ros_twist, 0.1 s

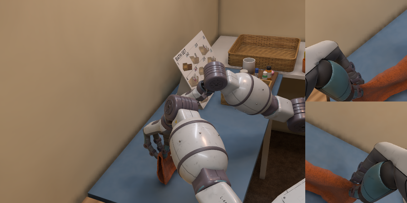R 712 -106 928, -5 2 -100, 98 -19 -5, 0, tips 22 45 154, 31 65 156, 6 64 155. L 750 96 928, -4 2 -100, -98 18 4, 0, tips 21 -43 154, 32 -61 154, 5 -62 154. Camera 342 943 1693, 38 -77 -50, -91 -40 -8

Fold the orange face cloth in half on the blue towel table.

right_twist: {linear: {x: 0.077, y: -0.018, z: -0.062}, angular: {x: 0.04, y: 0.17, z: 0.00}}
right_gripper: {position: 0.000}
right_thumb: {thumb_x: 0.000, thumb_y: 0.000, thumb_z: 0.000}
right_index: {index_x: 0.000, index_y: 0.000, index_z: 0.000}
right_middle: {middle_x: 0.000, middle_y: 0.000, middle_z: 0.000}
left_twist: {linear: {x: 0.080, y: -0.013, z: -0.059}, angular: {x: 0.04, y: 0.19, z: 0.00}}
left_gripper: {position: 0.000}
left_thumb: {thumb_x: 0.000, thumb_y: 0.000, thumb_z: 0.000}
left_index: {index_x: 0.000, index_y: 0.000, index_z: 0.000}
left_middle: {middle_x: 0.000, middle_y: 0.000, middle_z: 0.000}
